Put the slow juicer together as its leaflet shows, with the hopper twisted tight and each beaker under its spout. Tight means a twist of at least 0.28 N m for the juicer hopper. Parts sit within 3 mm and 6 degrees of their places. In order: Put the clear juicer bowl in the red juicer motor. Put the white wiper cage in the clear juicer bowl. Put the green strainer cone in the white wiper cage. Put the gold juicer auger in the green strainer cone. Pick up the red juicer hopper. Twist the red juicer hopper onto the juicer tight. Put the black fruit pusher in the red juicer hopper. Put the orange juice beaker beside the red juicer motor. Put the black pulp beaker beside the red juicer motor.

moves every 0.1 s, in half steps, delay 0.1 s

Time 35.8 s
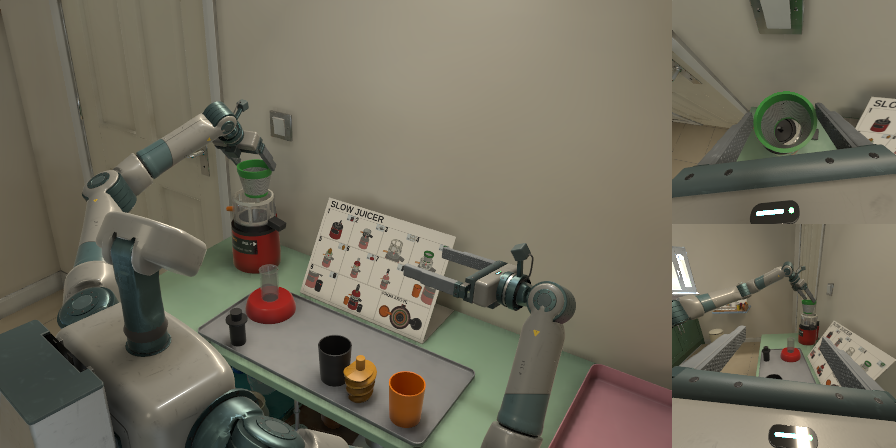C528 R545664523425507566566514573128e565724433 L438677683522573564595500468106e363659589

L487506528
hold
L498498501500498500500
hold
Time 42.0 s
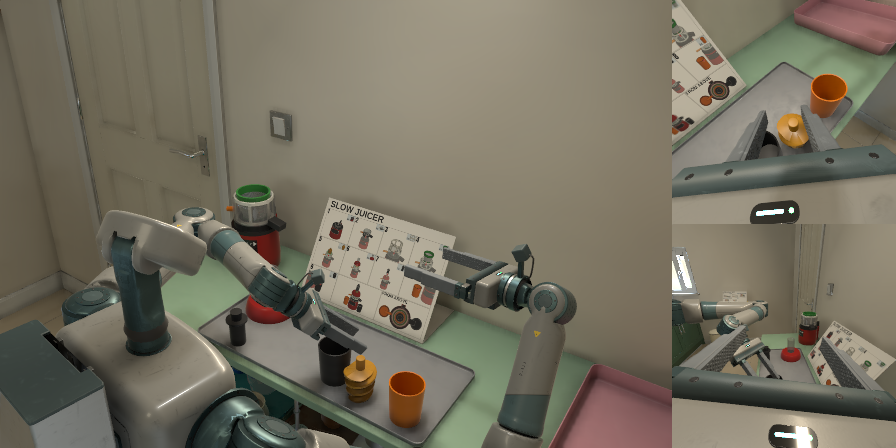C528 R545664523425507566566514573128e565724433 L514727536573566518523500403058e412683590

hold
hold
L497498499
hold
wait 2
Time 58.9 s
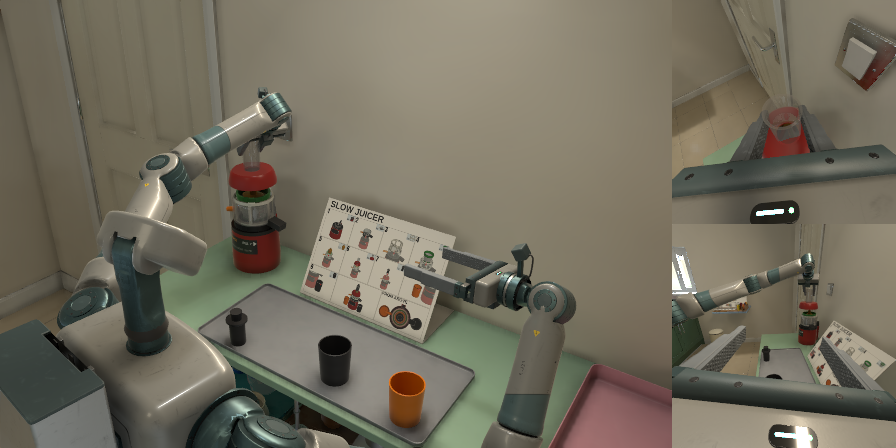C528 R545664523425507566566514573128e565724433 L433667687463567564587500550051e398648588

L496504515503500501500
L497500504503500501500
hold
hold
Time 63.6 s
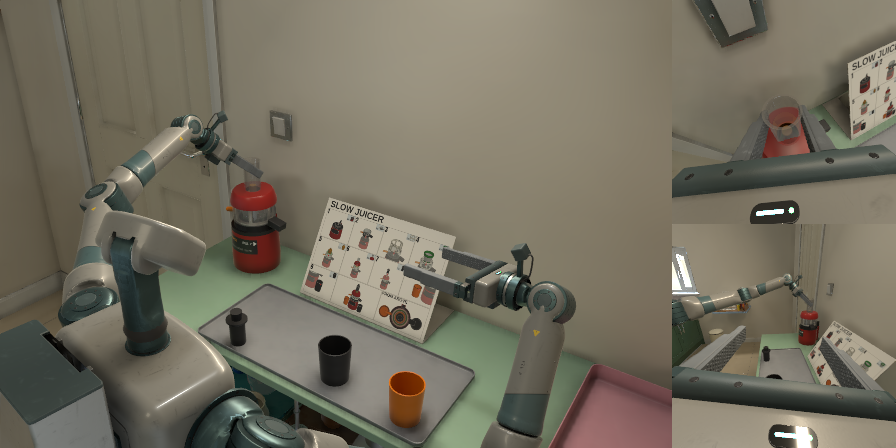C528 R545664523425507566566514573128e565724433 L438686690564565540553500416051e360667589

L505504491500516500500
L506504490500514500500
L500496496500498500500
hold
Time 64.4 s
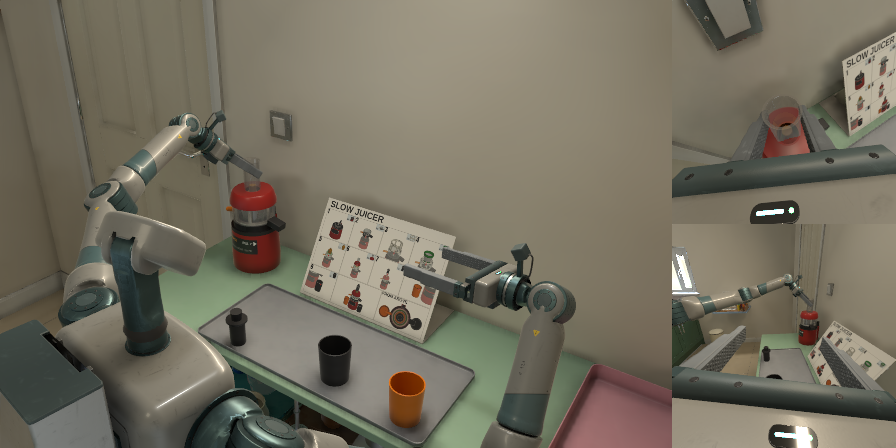C528 R545664523425507566566514573128e565724433 L438686690566565537549500413051e361666590

hold
hold
hold
L493488494
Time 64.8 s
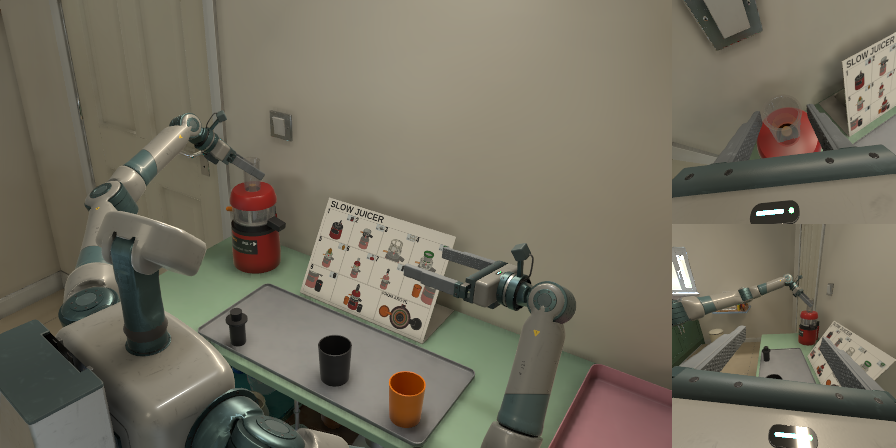C528 R545664523425507566566514573128e565724433 L438686690566565537549500413078e362666590

L483472488
L474452482
L465438477
L462434467
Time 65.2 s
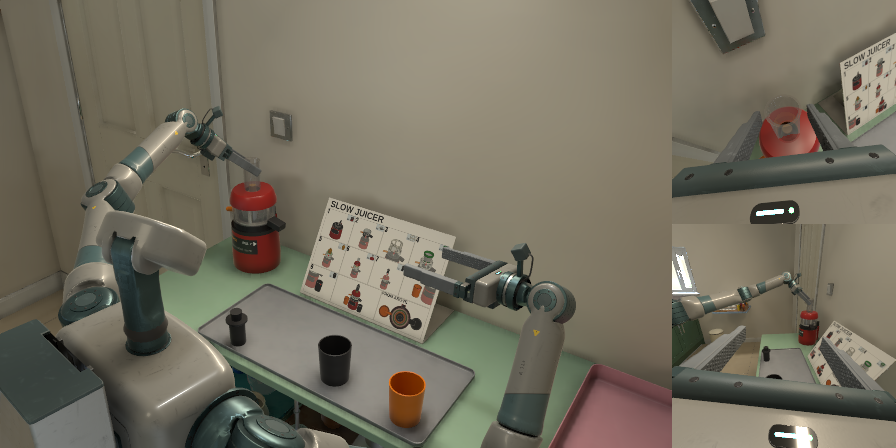C528 R545664523425507566566514573128e565724433 L435681689566565538550500413078e360665589

L461440450499504503500
L464462429497506504500
L472496403498510505500
L481526385498510505500
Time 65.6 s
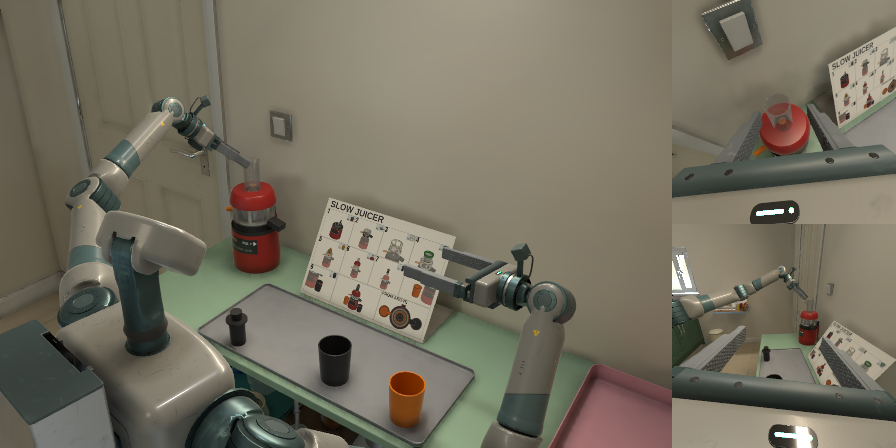C528 R545664523425507566566514573128e565724433 L429673680566566536548500412078e352663587

L490548376497512504500
L498558375497510504500
L502564377497510504500
L504566378497510504496
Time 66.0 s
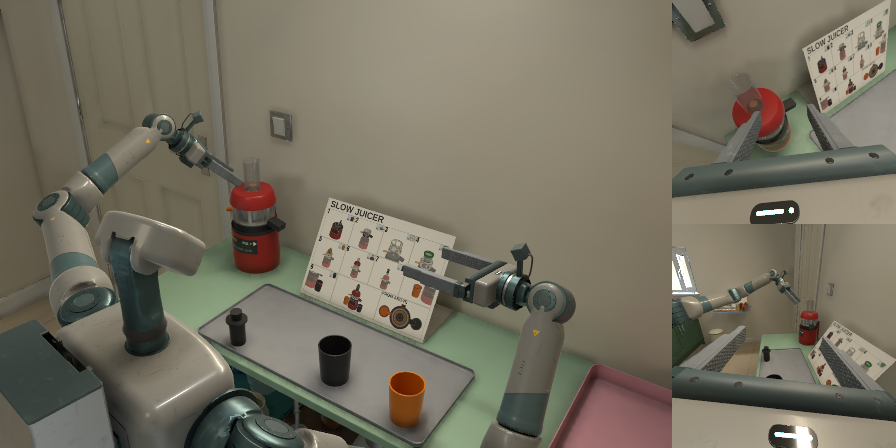C528 R545664523425507566566514574128e565724433 L427680660566568532543501410078e335669580

L505568380495510503500
L507570379495510503496
L508572381496508502500
L509574383497508504497
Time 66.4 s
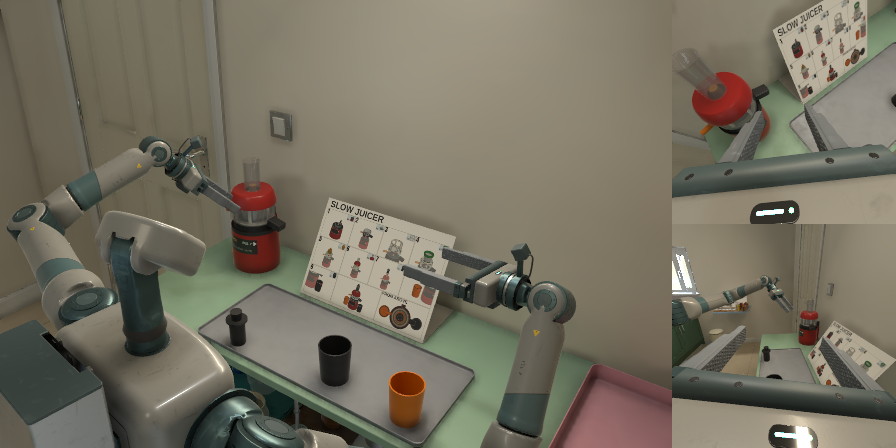C528 R545664523425507566566514573128e565724433 L427692641566570528539501408070e322673572

L511574384497508504500
L512574386497508504497
L515574387497508504500
L512576386497508504500
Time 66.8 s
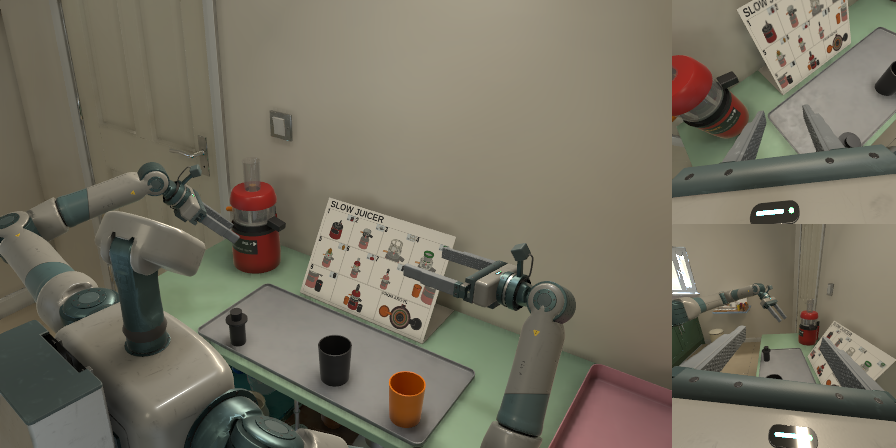C528 R545664523425507566566514573128e565724433 L429705621565572526536501407064e313675565

L515574387496508502500
L515574387496508502500
L516572389497508504500
L516570393499508503500
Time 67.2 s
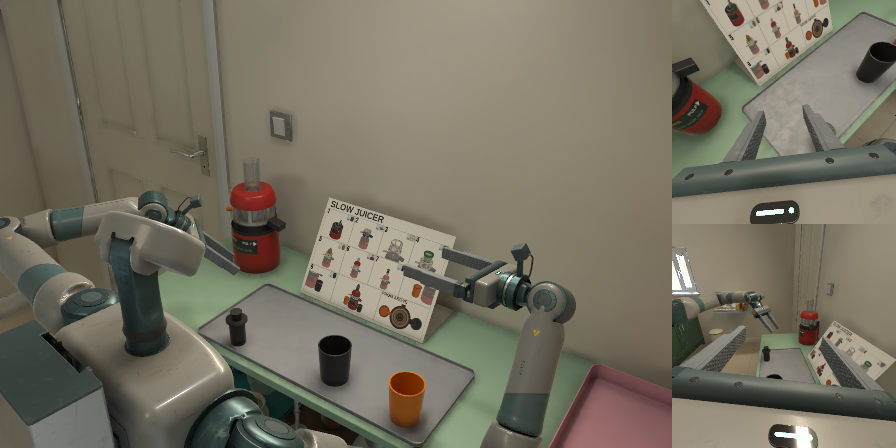C528 R545664523425507566566514573128e565724433 L432719602565573522532500405064e308676560

L516560404499508503500
L512550419
L511536439498504501500
L507522459498504501500
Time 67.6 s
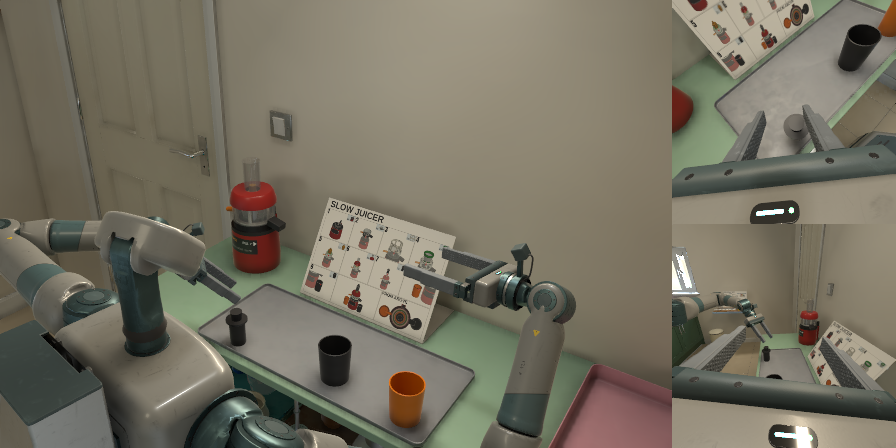C528 R545664523425507566566514573128e565724433 L434729587564574520529501404064e307676559

L505510478
hold
L500500496
hold
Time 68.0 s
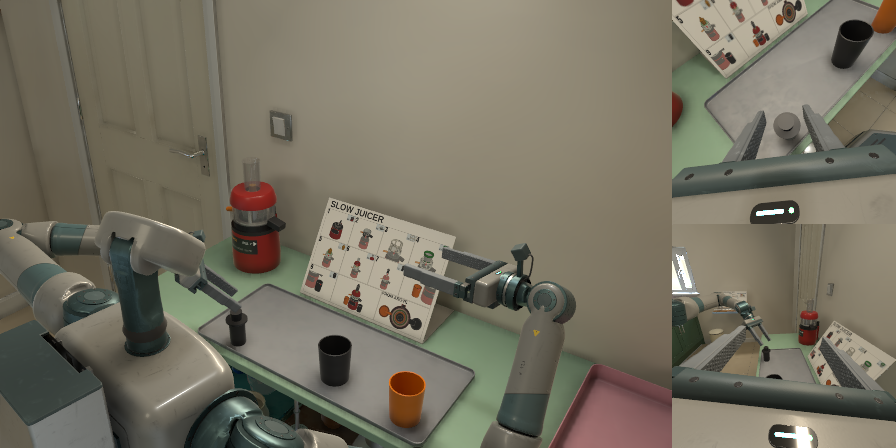C528 R545664523425507566566514573128e565724433 L435731583564574518527500404064e307676559

L499498498
hold
hold
hold
L502496499
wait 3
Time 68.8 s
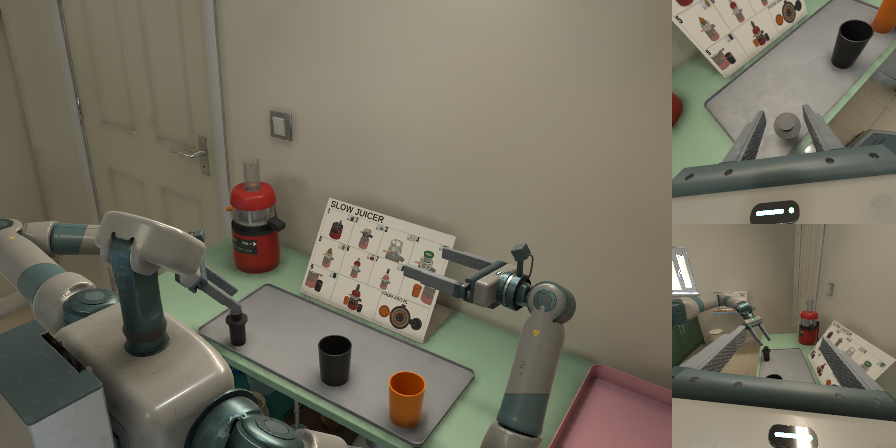C528 R545664523425507566566514573128e565724433 L435731584564574518527500404064e308676559

L501512497
L504528498
L508542498
L509548500
L508542498
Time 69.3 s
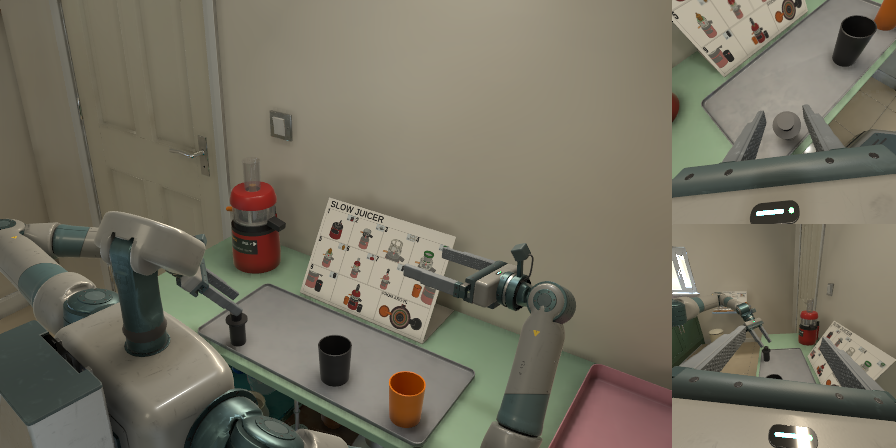C528 R545664523425507566566514573128e565724433 L436735584564574518527500404064e308677560

L505532497
L504518498
hold
hold
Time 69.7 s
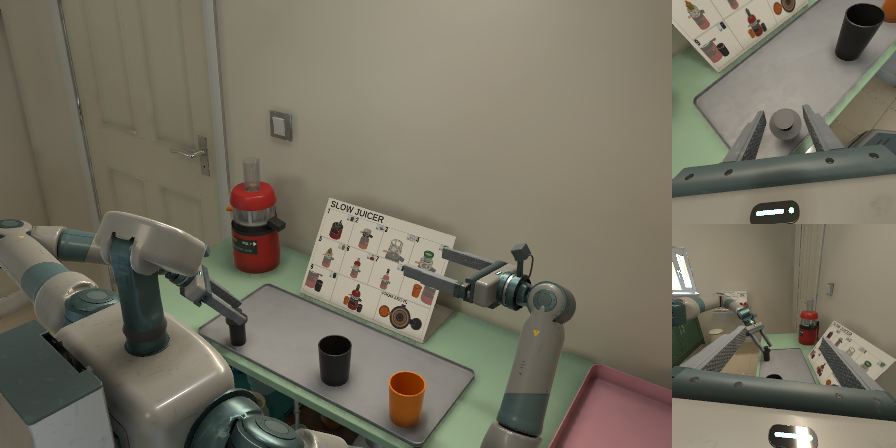C528 R545664523425507566566514573128e565724433 L437742584565574518527500404064e310678562

L499498498500500500460
L498498496500500500460
L498498496502500499467
hold
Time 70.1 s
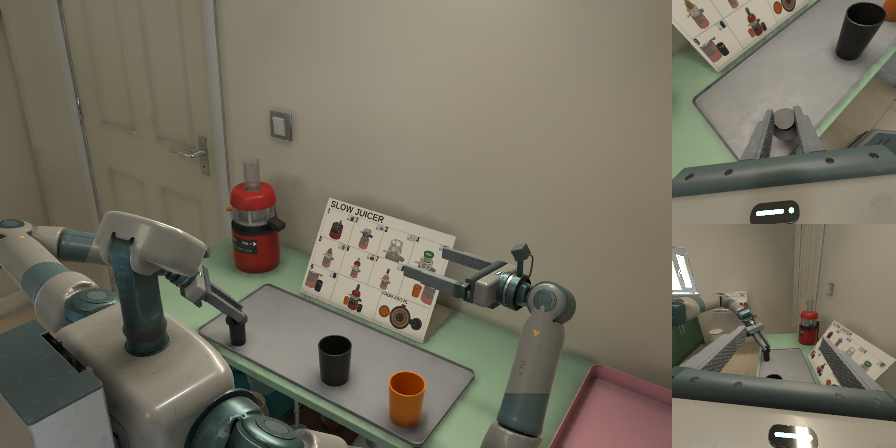C528 R545664523425507566566514573128e565724433 L437742584565574518527500404030e310678562

L499494498
L500474500
L501446502501498502500
L501410511501494502500
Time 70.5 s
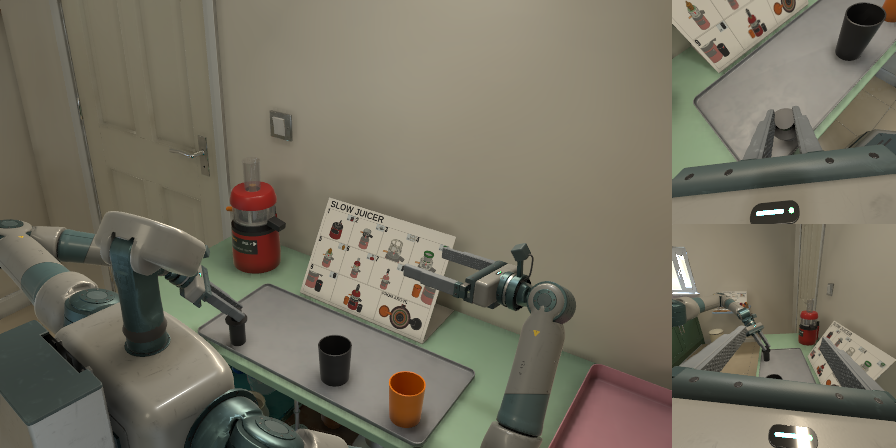C528 R545664523425507566566514573128e565724433 L437741584565574518527500404030e310678562

L500384522500492500500
L499372540500488500500
L499370554500488500500
L500374564500486500500
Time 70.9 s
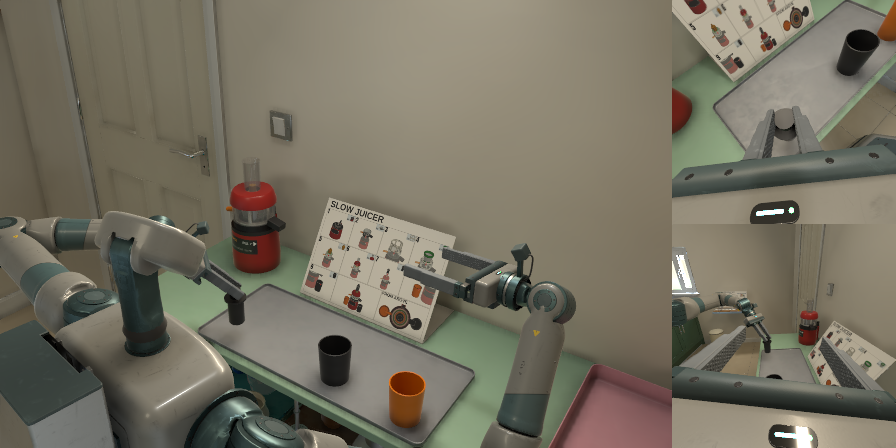C528 R545664523425507566566514573128e565724433 L437724588563574521531500405030e310676562

L499378573500484500500
L500382580502482499500
Re499500503 L500384584502480499500e547480538
L500388589502478499500
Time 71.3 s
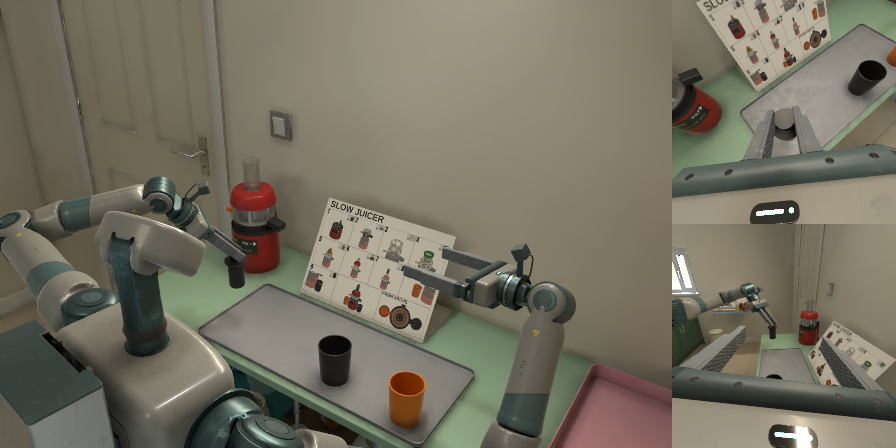C528 R545664523425507566566514573128e565724433 L437703600561575526540500408030e315675567

L499388596502476499500
L500386602502474499500
L500396602501472502500
L500400604503470501500
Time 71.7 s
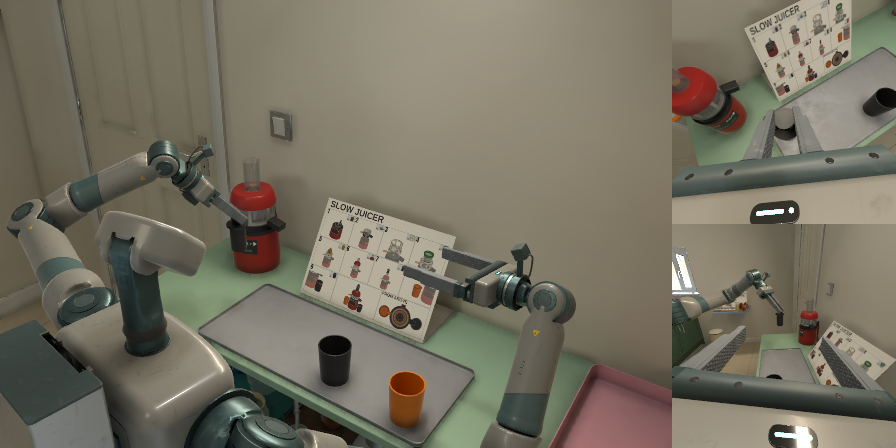C528 R545664523425507566566514573128e565724433 L437685617558574534551500414030e324670573

L499402606503468501500
L500406608502466499500e580454538
L500410613502464499500e582450534
L499416615503462501500e588448531
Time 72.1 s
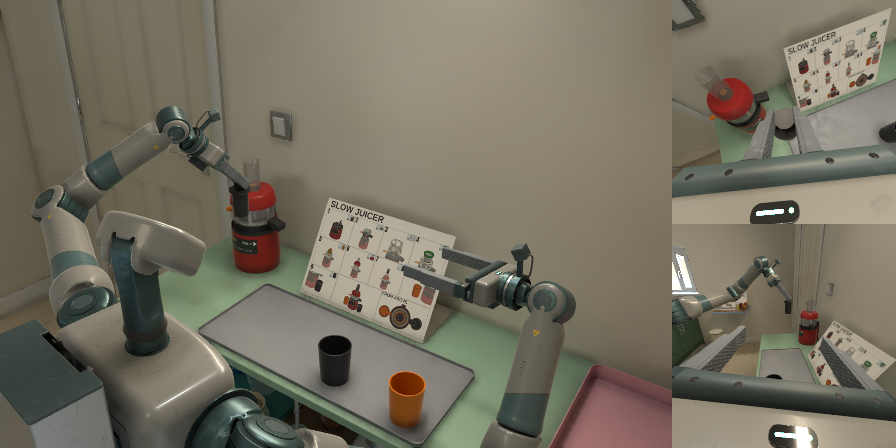C528 R545664523425507566566514573128e565724433 L437668635551575543565500424030e336664580

L499422620503460501500e590448526
L497428625503458501500
L496436628504456500500
L496448632504454500500
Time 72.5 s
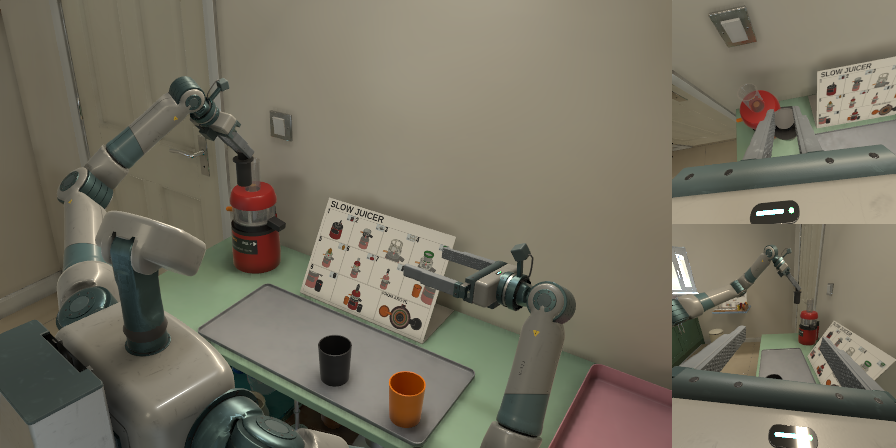C528 R545664523425507566566514573128e565724433 L437655656540575553580499440030e351654585

L495462635504452500500
L494482627503456501500
L496498613504462503500
L494510585505472502500
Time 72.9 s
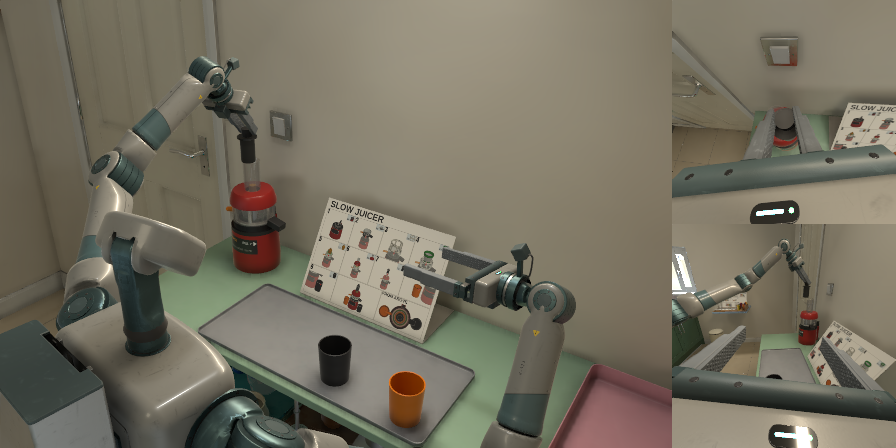C528 R545664523425507566566514573128e565724433 L436648679525575561593499463030e371645587

L494514558505480502500
L495510531
hold
hold
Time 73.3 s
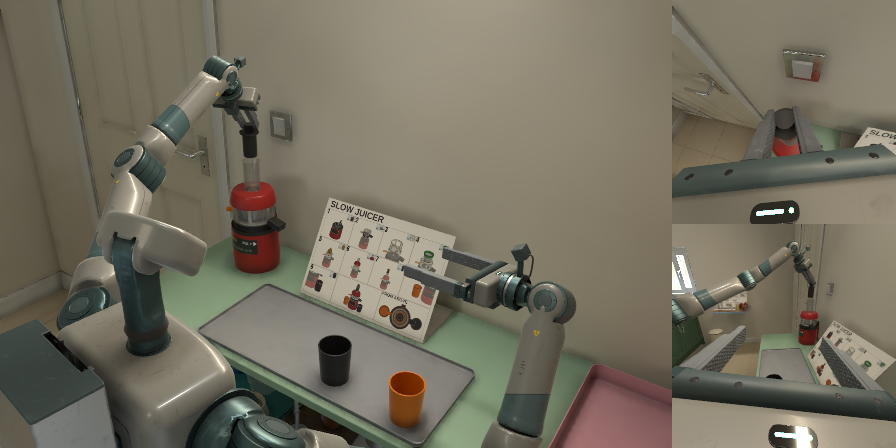C528 R545664523425507566566514573128e565724433 L435649691516575565597500476030e382643587

hold
hold
L501520497
L501542497499500498500
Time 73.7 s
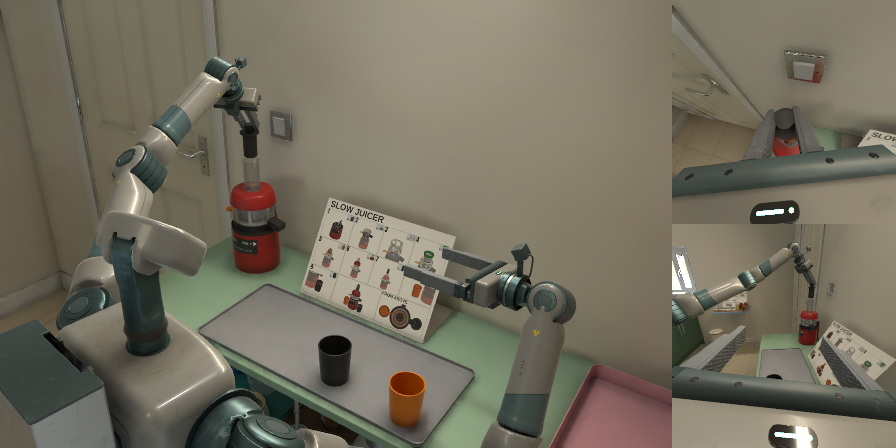C528 R545664523425507566566514573128e565724433 L435650692515574565597501477030e383643587

L499564498
L499572498
L498574496
L500572496
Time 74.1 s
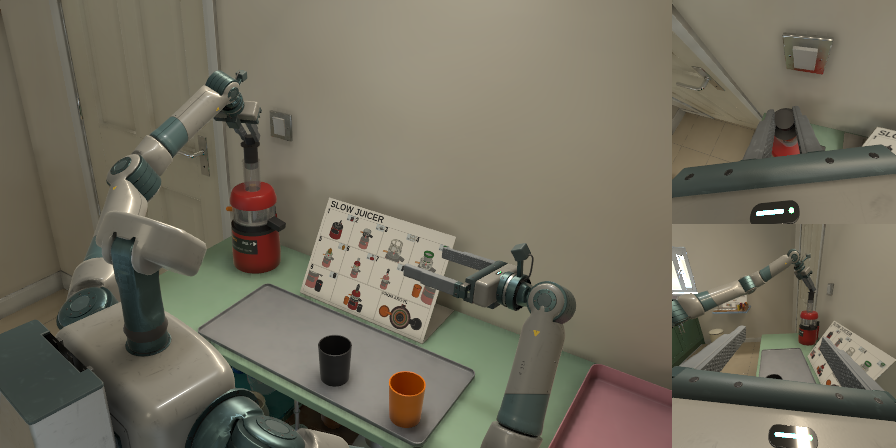C528 R545664523425507566566514573128e565724433 L435661692515574565597500477030e378649589

L500560496
L500544496
hold
L500508496
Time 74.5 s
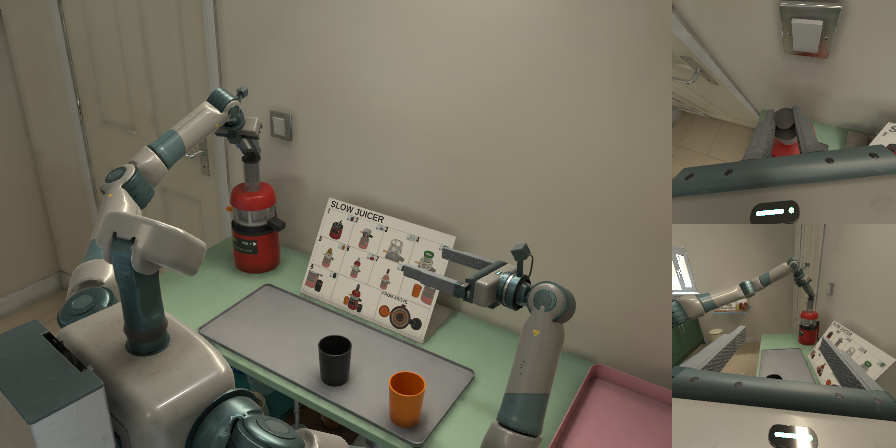C528 R545664523425507566566514573128e565724433 L435671692516574565597500477030e373656590

hold
hold
L501500497500500500522
hold
hold
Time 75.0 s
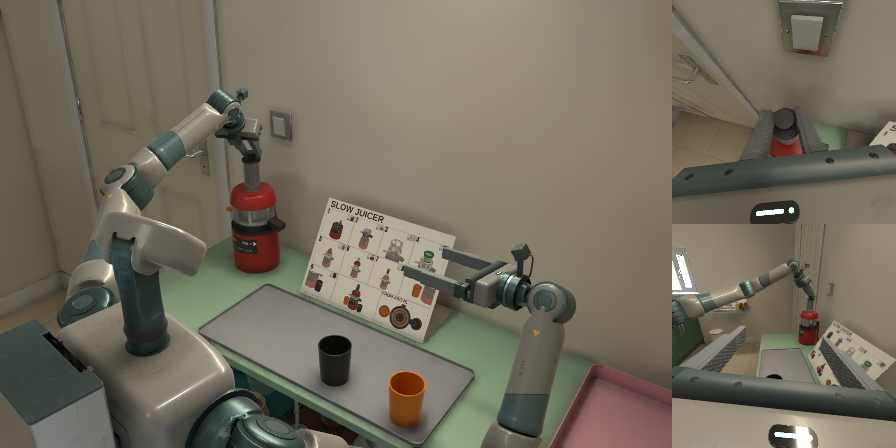C528 R545664523425507566566514573128e565724433 L435672692516574565597500477051e372656590

L498496496
L497492495
L495476485
L497460470
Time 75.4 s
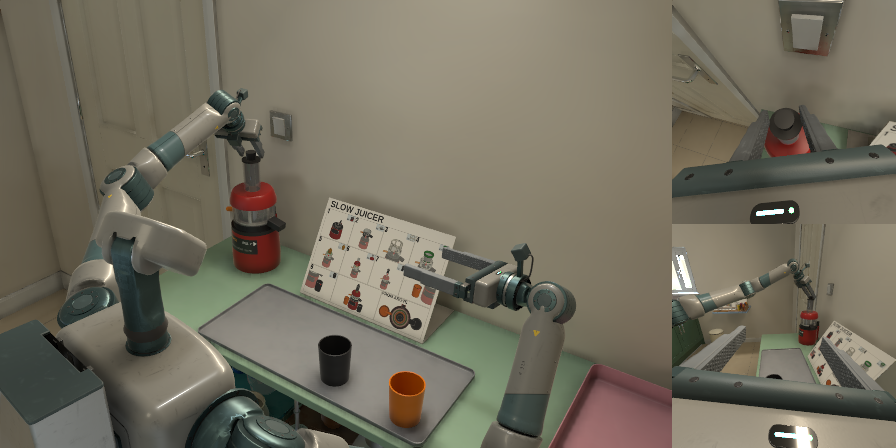C528 R545664523425507566566514573128e565724433 L435672692516574565597500477052e372656590

L507450444500506500500
L520454420500514500500
L540474397502522499500
L554500386502524499500
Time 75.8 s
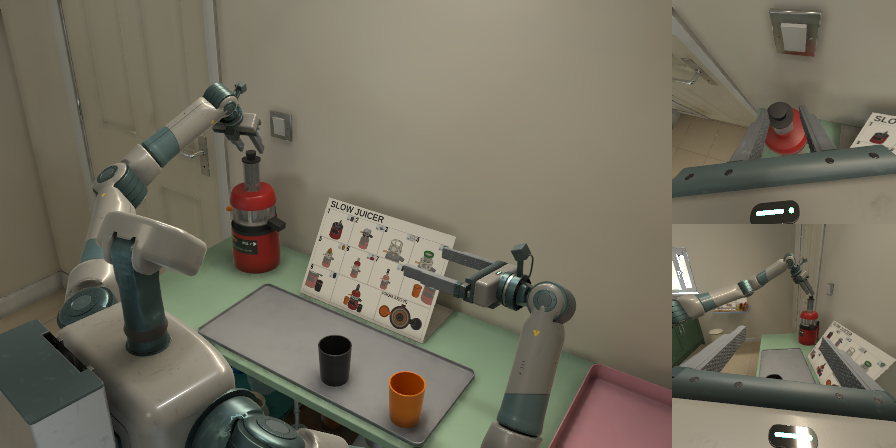C528 R545664523425507566566514573128e565724433 L437664682519574565596500472052e369655589

L566520378502524499500e465516497
L572530377500524500500
L574534376500524500500
L575538378500522500500
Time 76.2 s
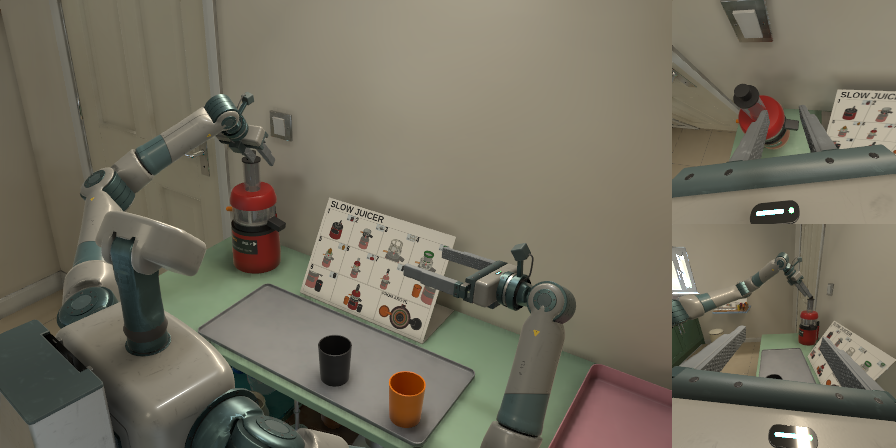C528 R545664523425507566566514573128e565724433 L448667662528572563591500459052e361657588

L576540380499522498500
L576544380499520498500
L577544382499520498500e516510506
L577546382500520500496e528504507
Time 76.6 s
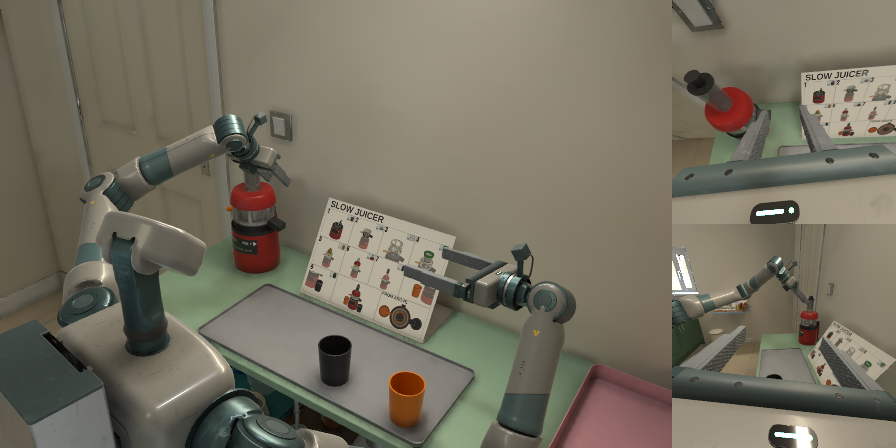C528 R545664523425507566566514573128e565724433 L461674642536572560586500449052e360660589

L578546384500520500500
L578546384500520500500
L579546385499520498500
L577548386499518498495
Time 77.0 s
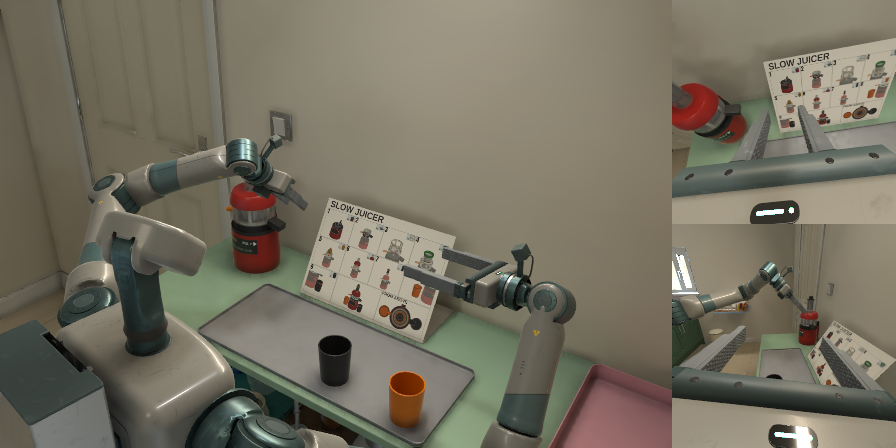C528 R545664523425507566566514573128e565724433 L474682623542571556579501439048e365661590

L577548386499518498500e562510510
L577550386499518498500e564508509
L577548386501520497500
L577550386502520499496
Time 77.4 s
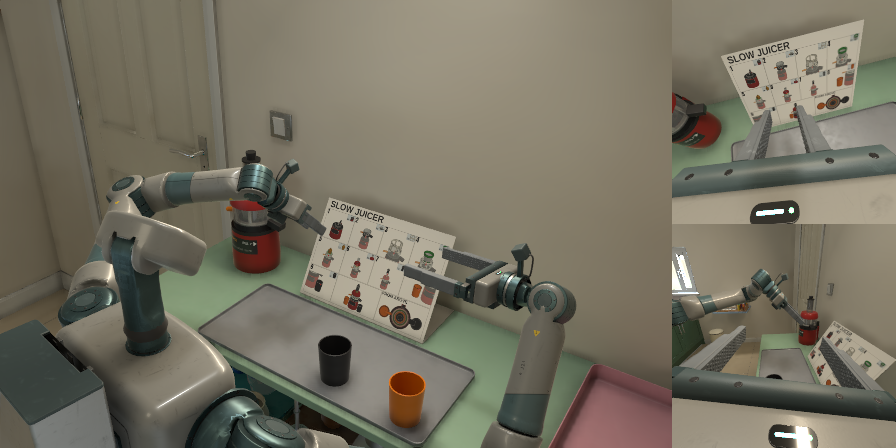C528 R545664523425507566566514573128e565724433 L488691604549571551573500431043e374663592

L576552389502520499500
L576552389502520499497
L576552389499522498500e591520497
L576552389501522497500
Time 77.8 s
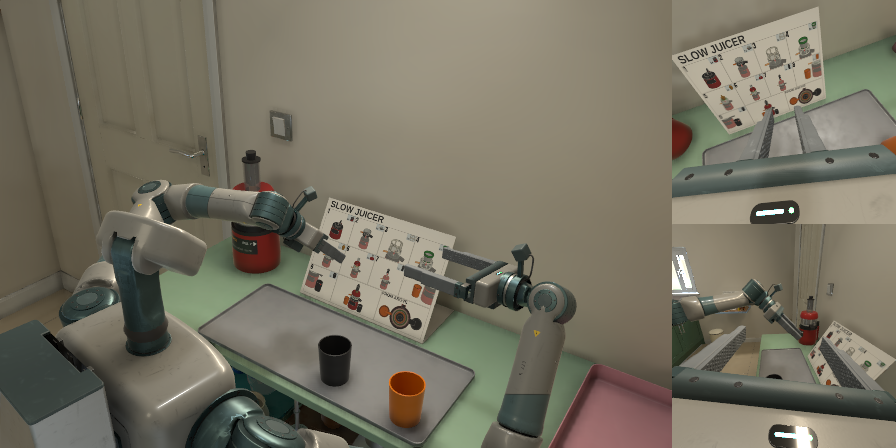C528 R545664523425507566566514573128e565724433 L501700585555570546564501423036e389666593

L575552387501522497500
L573554388501522497500
L573554388501524497500e592536485
L574556390501526497497e592534479
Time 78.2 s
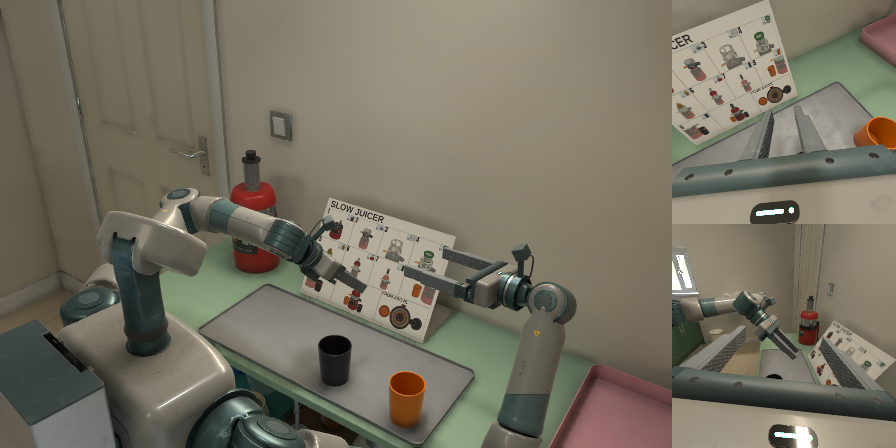C528 R545664523425507566566514573128e565724433 L514709566561569539554500416036e405671591

L573556388501526497500
L573558388501528497500
L571556389500528496500e581550470
L569556390500530496500e576546469
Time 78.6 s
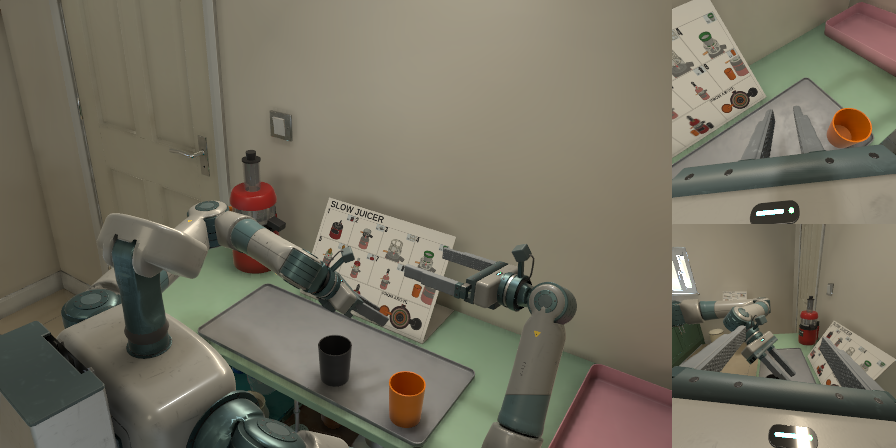C528 R545664523425507566566514573128e565724433 L528720547567568530540501408033e421677587

L563552399500528496500
L555548410501526497500
L542536429501522497500
L528526451499516498500
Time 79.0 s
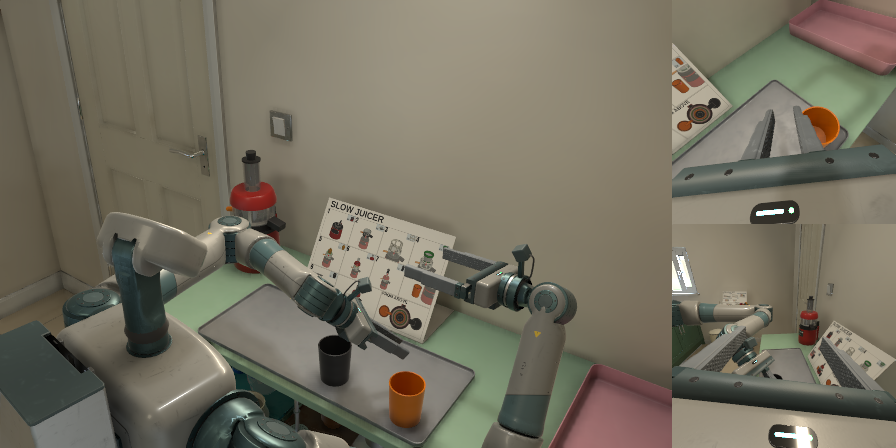C528 R545664523425507566566514573128e565724433 L539729530572567519525501403033e434685582

L515512471499510498500
hold
hold
hold
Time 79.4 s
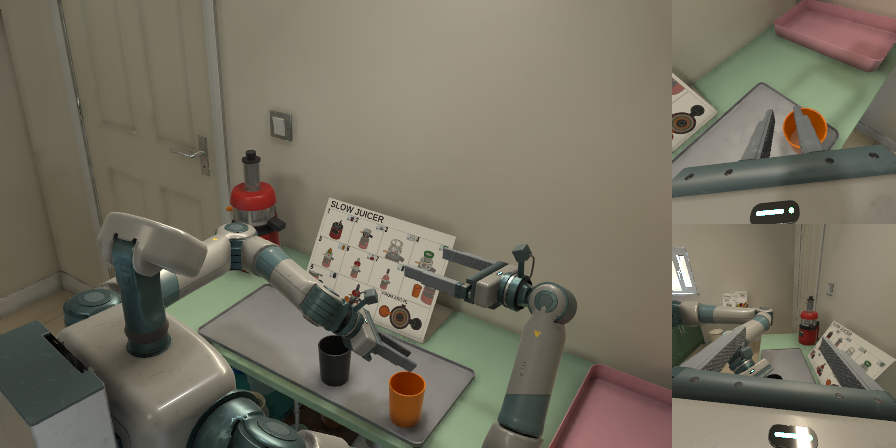C528 R545664523425507566566514573128e565724433 L542731525574566515519500402033e437688579

hold
hold
hold
L495498503
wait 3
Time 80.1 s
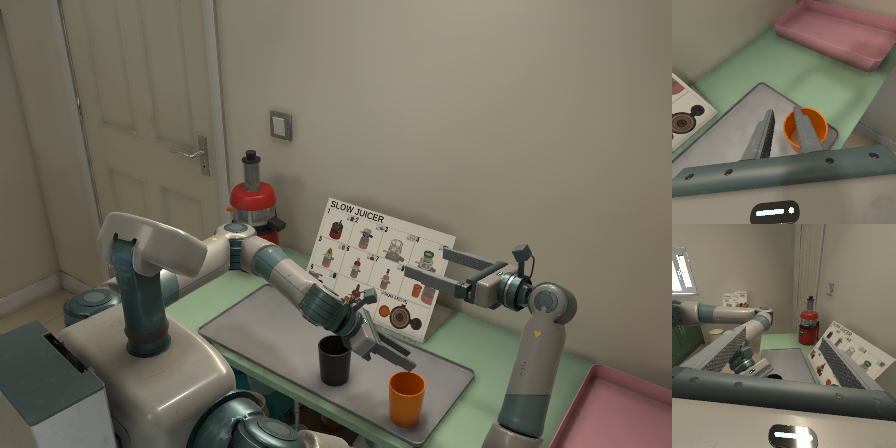C528 R545664523425507566566514573128e565724433 L541731525574566514519500402033e437688580

hold
L496514500e497512499
L496532500501500497500e494520501
L496548502e493532499
L498554501
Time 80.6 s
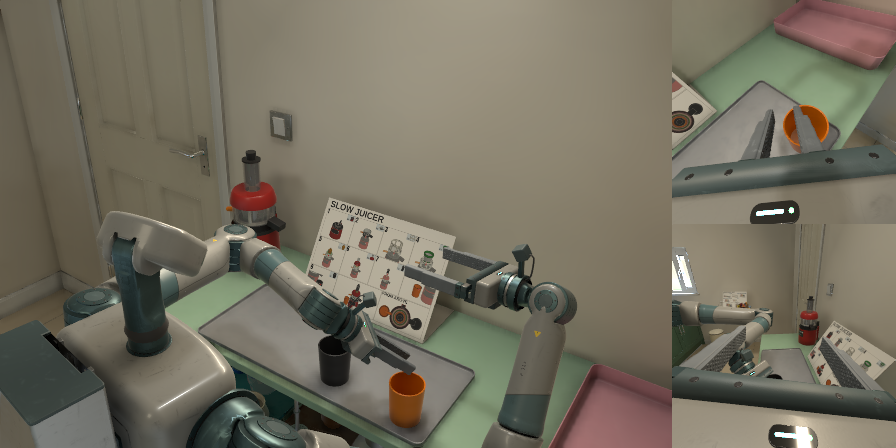C528 R545664523425507566566514573128e565724433 L541735525574566515519500402033e437689580

L498546501
L497536499
L496520497
L497508499
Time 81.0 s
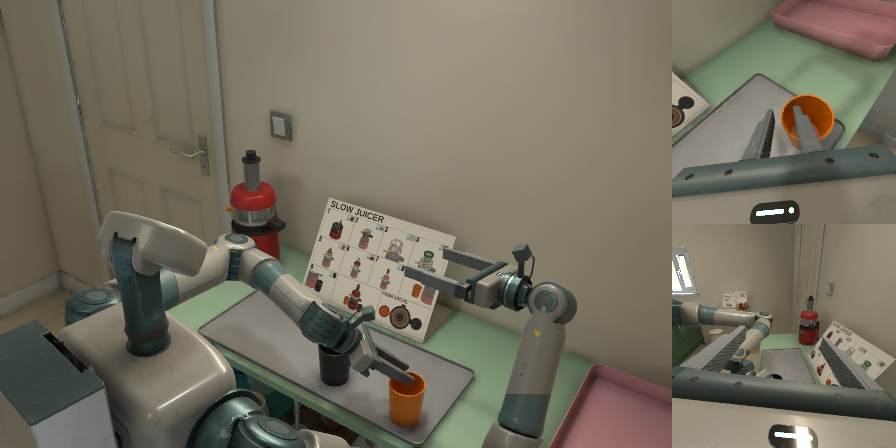C528 R545664523425507566566514573128e565724433 L541743525574565515519500402033e436695579

hold
L497498499500500500467
L497498499
hold
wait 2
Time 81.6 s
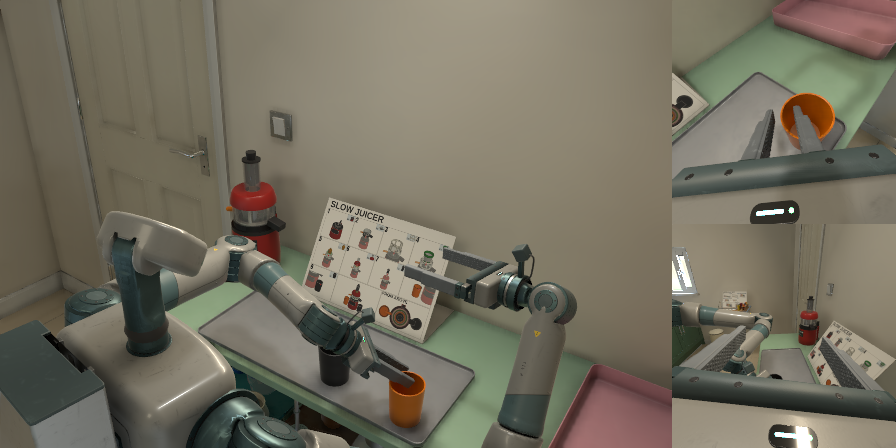C528 R545664523425507566566514573128e565724433 L541743525574565515519500402033e436697579

hold
hold
hold
L498494501
L498476501
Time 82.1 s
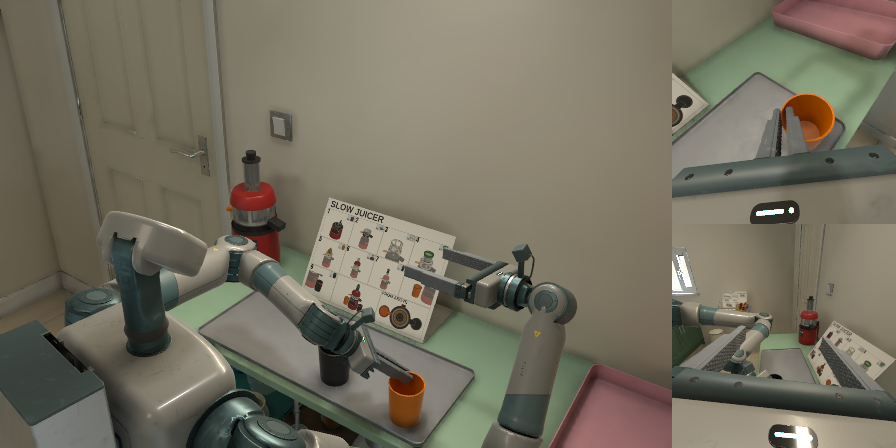C528 R545664523425507566566514573128e565724433 L541743525574565514519500402009e436696579

L495448504500496500500
L486416513500488500500e507442506
L473394526500482500500e497428512
L453390546500478500500e478426519
